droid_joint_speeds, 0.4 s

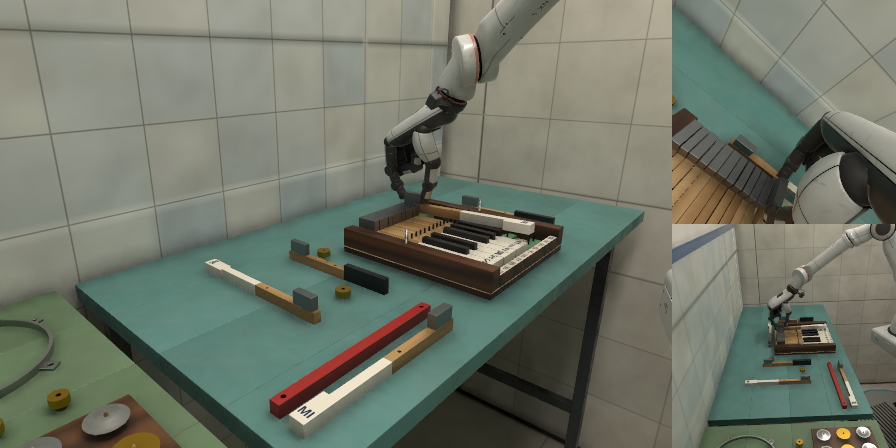R joints 36 24 104 12 21 -39, 598 -356 94, -8 -8 -99, 94 -33 -5, 20, tips 21 37 176, 22 94 178, 9 63 93, -14 60 82, -31 58 75. Torso joints 486. Base. Camera 341 605 350, 39 -86 -31, -91 -41 -1

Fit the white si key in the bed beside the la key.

[0.00, 0.02, 0.00, 0.02, -0.02, -0.01, 0.97, 0.000, 0.000, 0.000, 0.000, 0.000, 0.000, 0.000, 0.000, 0.000, 0.000, 0.000, 0.000, 0.000, 0.000, 0.000, 0.000, 0.000, 0.000, 0.000]
